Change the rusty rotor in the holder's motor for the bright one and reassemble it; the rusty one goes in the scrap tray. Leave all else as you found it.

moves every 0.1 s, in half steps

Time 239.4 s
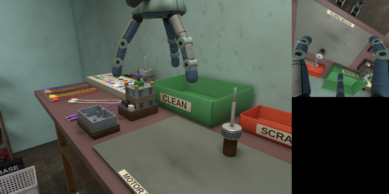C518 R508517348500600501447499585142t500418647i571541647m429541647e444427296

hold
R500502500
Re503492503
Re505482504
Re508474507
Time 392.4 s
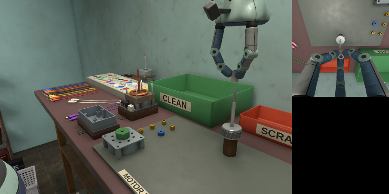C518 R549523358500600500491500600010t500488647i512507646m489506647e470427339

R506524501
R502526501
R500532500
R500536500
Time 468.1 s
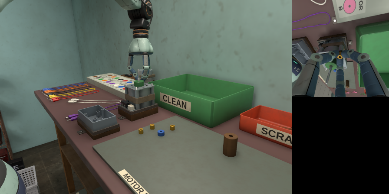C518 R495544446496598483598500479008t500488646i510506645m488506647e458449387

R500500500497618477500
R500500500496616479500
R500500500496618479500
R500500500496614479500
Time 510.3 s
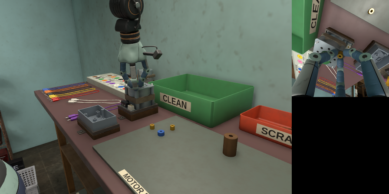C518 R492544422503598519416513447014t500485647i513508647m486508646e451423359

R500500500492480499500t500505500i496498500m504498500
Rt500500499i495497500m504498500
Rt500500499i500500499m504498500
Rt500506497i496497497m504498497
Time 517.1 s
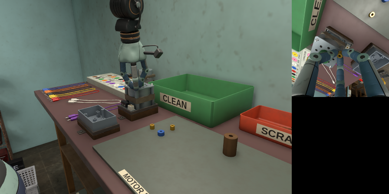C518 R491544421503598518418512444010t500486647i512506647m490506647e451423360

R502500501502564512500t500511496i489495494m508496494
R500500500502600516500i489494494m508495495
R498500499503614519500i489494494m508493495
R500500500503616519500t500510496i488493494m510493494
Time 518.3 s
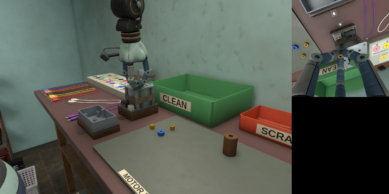C518 R492544422503599517532483593008t500488647i510507647m490506647e451424360

R500500500505616519500
R497500501505616519500
R498500499505620519500
R498500499505618519500
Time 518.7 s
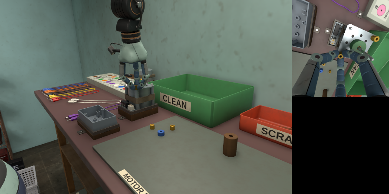C518 R492544421503599517593491535008t500488647i510507647m490507646e451424360

R497498501505614519500
R497498501505616519500
R500500500503616519500
R498500499504618521500i488490492m510490493
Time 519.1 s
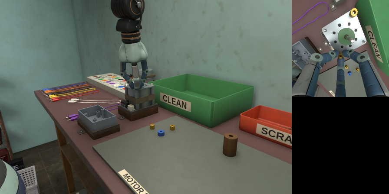C518 R492545421503599517587506450008t500488647i510507647m491507646e451424360

R497498501505618519500
R497498501503616519500
R497498501503616519500
R499500502505618519500
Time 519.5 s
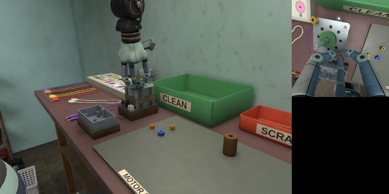C518 R491545421503599517517516403008t500487647i511506647m491506646e451424360

R499498502505614519500
R500498500504606517500
R500500500501580512500
R499498502503548508500t500507497i492495496m505494497
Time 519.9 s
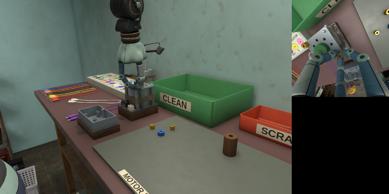C518 R491545421503598517450516415008t500487647i511505647m491506646e451424360

R500498500505522504500t500501500i499499500m501499500
R500500500508490497500t500498500i502501500m499501500
R500500500511442485500t500496500i503502500m497502500
R499500497510404476500t500492499i507504499m493504499
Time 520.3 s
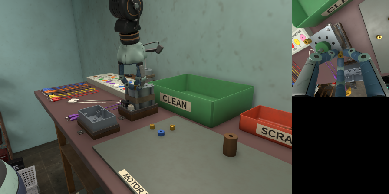C518 R491544421504597524472524407014t500484648i514508647m489508646e450423359

R499502497504390471500i507504499m491505500
R500500500498386471500t500496499m494503500
R500500500496386470500i502501500
R500500500496386470500
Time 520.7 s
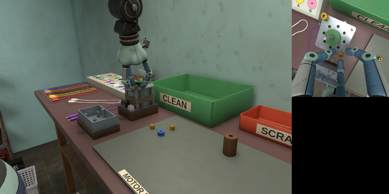C518 R491544421504596527556520420027t500479647i519511646m482511646e450422358

R500500500496386470500m500499500
R500500500494386469500i499500500
R500500500494384469500
R500500500496386470500
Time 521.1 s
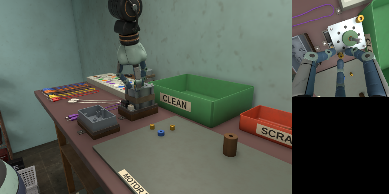C518 R491544421504596526599498490026t500479647i518511646m482510646e450422358

R500500500496384470500
R500500500494386469500
R500500500494386469500
R500500500495388472500
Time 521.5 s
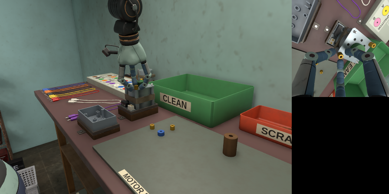C518 R491544421504596526571478568026t500479647i518511646m482510646e450422358

R500500500495388472500
R502500501496386470500
R500500500494386469500
R500500500494384469500
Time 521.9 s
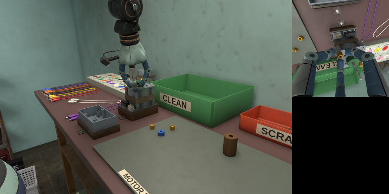C518 R491544421504597526491475596026t500479647i518511646m482510646e450422358

R500500500496384470500
R500500500496384470500
R500500500496388470500
R500500500496388470500
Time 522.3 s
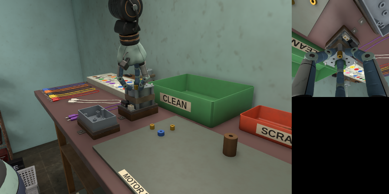C518 R491544421504596526417489555026t500479647i518511646m482510646e450422358

R500500500494384469500
R500500500494386469500t500505500i496498500m503498500
R500500500491386470500
R500500500489394476500t500505500i496498500m504498500
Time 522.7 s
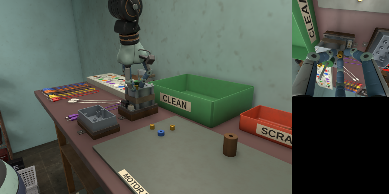C518 R491544421504597524404511474019t500483647i515509647m484509646e450422358

R501500503485420485500t500505500i496497500m504498500
R501500503484448491500t500505500i496497500m504498500
R499500502491478496500t500505500i496497500m504498500
Rt500500499i496498500m504498500
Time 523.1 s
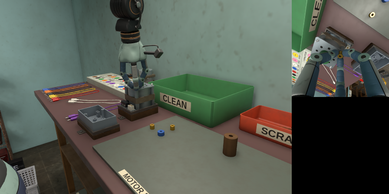C518 R491544422503598517419513443012t500486647i512507647m488507646e451423360

Rt500500499i500500499m504498500
Rt500503499i498499499m501500500
Rt500508497i494497496m505498497
Rt500511496i490494495m508496495
R500500500501534507500i489494495m508495495
R500500500503580514500i489494495m509494495
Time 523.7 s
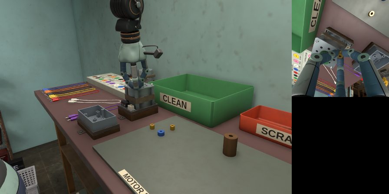C518 R491544422503598517413511451009t500487647i512506646m490506646e451424360

R500500500503610519500t500511495i488494494m510493494
R499500502503614519500i487494493m511492493
R499500502503614519500
R499500502505618519500
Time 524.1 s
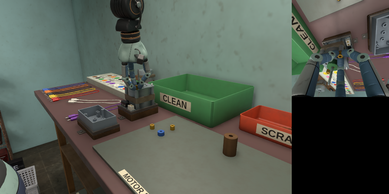C518 R492544422503599517405498532009t500488647i511505646m490507646e451424360

R499500502505618519500
R500500500505618519500
R499500502504618521500
R499500502504616521500i487495493m510490493
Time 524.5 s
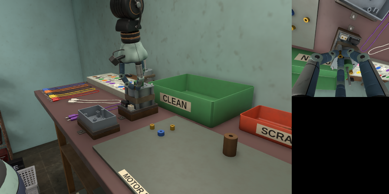C518 R492544422503598517465485592008t500488647i511505646m490507646e451424360

R500500500505616519500
R500498500503616519500
R502498501504602517500
R502500501503582514500i486496493
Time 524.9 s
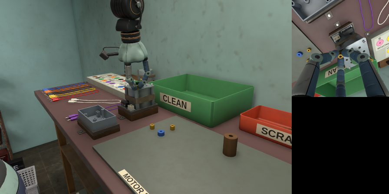C518 R492544422503599516546484587008t500488647i511505647m490507646e451424361

R500500500503570512500t500509496i487497494m509490494
R500500500504566511500
R500500500502566510500t500507497i489498495m506491495
R500500500501566512500
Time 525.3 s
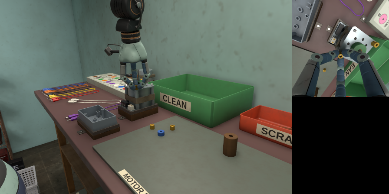C518 R492544422503599517584488553009t500488647i511506647m490507646e451424360

R502500501501566512500
R500500500503568512500
R500500500504566511500
R500500500502566510500
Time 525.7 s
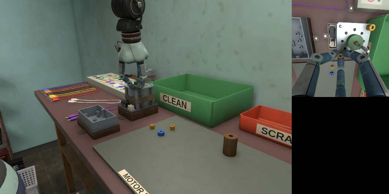C518 R492544422503598517600496507008t500487647i510507647m491507646e451424360

R500500500502566512500
R500500500502566512500m504490496
R500500500502568512500
R500500500500498500500
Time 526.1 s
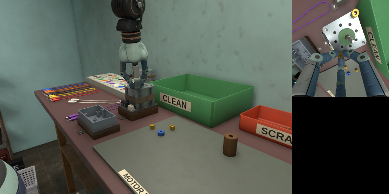C518 R492544421502599517591505458008t500487647i510506647m491507646e451424360

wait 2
Ri492496495
hold
Ri493496496m505494497
R500500500503500499500t500504499i497498499m501496499
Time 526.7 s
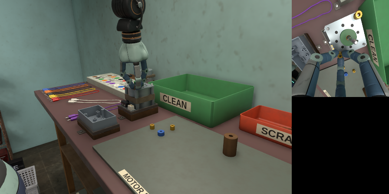C518 R492544421502599517596503471008t500487647i510507646m491507646e451424360

R500500500505500498500t500499500i500501500m499500500
R498500499510500498500t500497500i502502500m498501500
R499500497514500497500t500496500i504503500m496502500
R499476487511494496500t500492499i508504500m492504500
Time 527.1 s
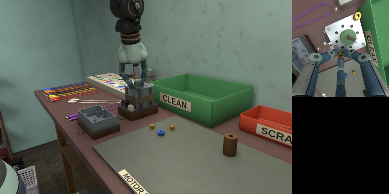C518 R492544421504597524596503472014t500484648i512509647m489508646e451422358

R502440475502484495500t500494499i507503500m491503500
R510456461493458491500i505501500m495502501
R521508448484430487500i502500500m498500501
R530544446480414487500
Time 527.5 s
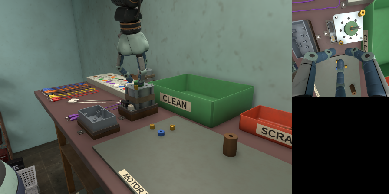C518 R494538413504598521600495502027t500478647i518511647m482511647e448419352

R530556446479408489500
R528560445480406491500
R528558445482408492500t500501500
R529558449483414495500
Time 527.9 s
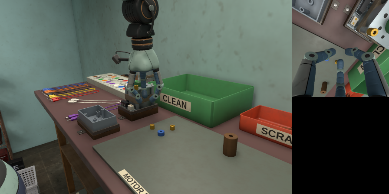C518 R500551401501600509575494566027t500479647i518511647m482511647e457424356

R525558457484424497500
R515552470489448500500
R506542485496474500500
R502526496498490499500
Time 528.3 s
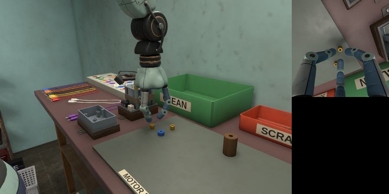C518 R504562394500600501543499590026t500479647i518511647m482511647e464430360

hold
hold
hold
R498510499
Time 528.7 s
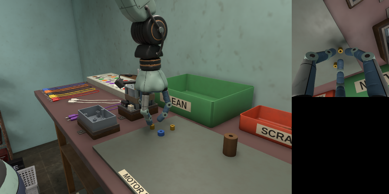C518 R504563394500600501542499591026t500479647i518511647m482511647e464431360

R496520500t500505500i496497500m505497500
R497526501
R499524502t500505500i495497500
R500514500t500505500i495497500m505497500
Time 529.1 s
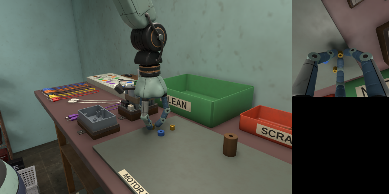C518 R504568394500600500542500591017t500484647i515508647m486508647e466434362

Rt500505500i495498500m505497500
Rt500505500i495497500m505497500
Rt500501500i499499499m502499499
Rt500504497i494497496m506496496
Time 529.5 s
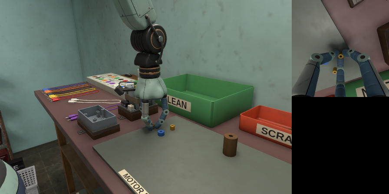C518 R504569394500600501542499591011t500487647i512507648m489507648e467434362

Rt500507495i490494493m511494493
R500498500t500510495i487493493m513492492
R500484500
R500466500
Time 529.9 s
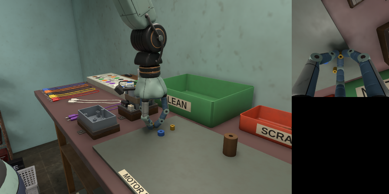C518 R504567394500600501542499591008t500488646i511506646m489506646e466433362

R499440502
R498420505500496500500
R487412525500476500500
R475420548499452502500
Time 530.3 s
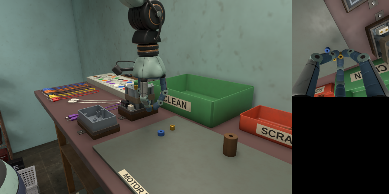C518 R502552396501600501535499594008t500488646i511506646m489506646e458425357

R463438569497432501500
R457452584500420500500
R455462587499416502500
R455464587499414502500
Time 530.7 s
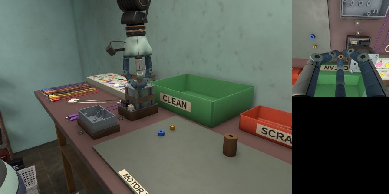C518 R494540413500600500479500598008t500488646i511506646m489506646e451423360

R455464589500414500500
R456466586502416501500
R460482576501426503500
R467500562501438503500
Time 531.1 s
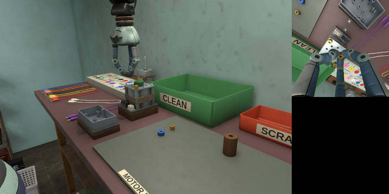C518 R484534431500600500427500568008t500488646i511506646m489506646e448426367

R482518536502464501500
R494528513500488500500
R500522500500498500500
hold
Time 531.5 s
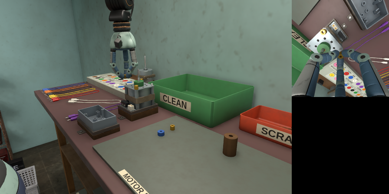C518 R482538436500600500416500555008t500488646i511506646m489506646e448429371

hold
hold
R500500500
R499504502m513494493
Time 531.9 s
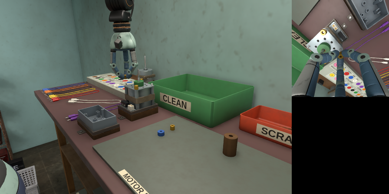C518 R482538436500600500416500555008t500488646i511506646m489506646e448429371

R499510502
R500512500
R500510500
R500510500
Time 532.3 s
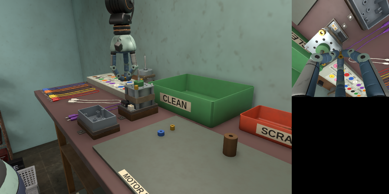C518 R481540436500600500416500555008t500489646i511506646m490506647e449429372

R500512500
R500512500
R500510500
R500510500
